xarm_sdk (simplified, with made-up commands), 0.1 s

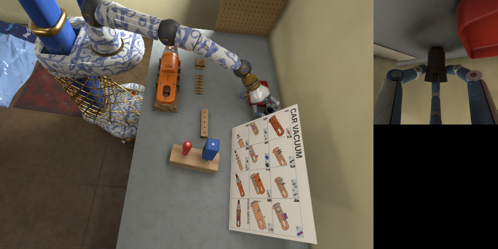R 862 -292 840, 70 -42 -58, 70 59 40, 36, tips 0 -29 146, 24 17 146, -17 10 144. Base. Camera 437 -757 1582, 5 44 -90, 100 5 8
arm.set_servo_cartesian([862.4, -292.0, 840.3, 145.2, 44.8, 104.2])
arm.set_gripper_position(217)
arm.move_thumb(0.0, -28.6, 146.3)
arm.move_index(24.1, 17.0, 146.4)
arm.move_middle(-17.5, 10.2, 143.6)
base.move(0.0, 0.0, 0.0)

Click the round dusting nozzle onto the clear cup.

arm.set_servo_cartesian([861.5, -291.9, 845.0, 145.2, 44.8, 104.2])
arm.set_gripper_position(130)
arm.move_thumb(0.0, -19.5, 143.5)
arm.move_index(16.1, 5.0, 142.3)
arm.move_middle(-16.1, 9.3, 143.1)
